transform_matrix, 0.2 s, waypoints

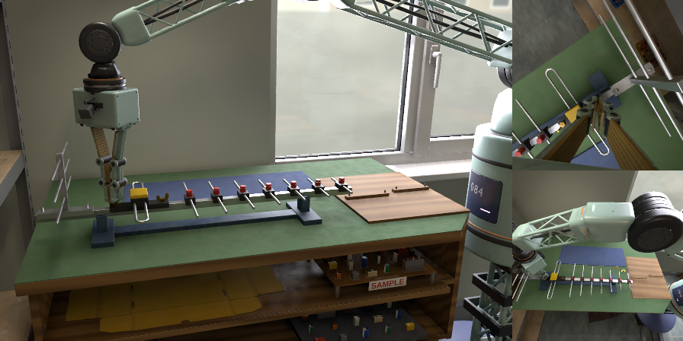R 1098 -56 907, 1 0 -100, 77 -64 1, 3. Base. Camera 1041 1078 1293, -23 -93 -29, -97 24 0
matrix: 0.636 0.771 0.006 1.098 0.771 -0.636 -0.002 -0.056 0.002 0.006 -1.000 0.907; gripper: 0.003
base: 0.000 0.000 0.000

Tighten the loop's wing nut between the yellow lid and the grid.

matrix: 0.982 0.191 0.002 1.097 0.191 -0.982 -0.001 -0.057 0.002 0.001 -1.000 0.907; gripper: 0.000
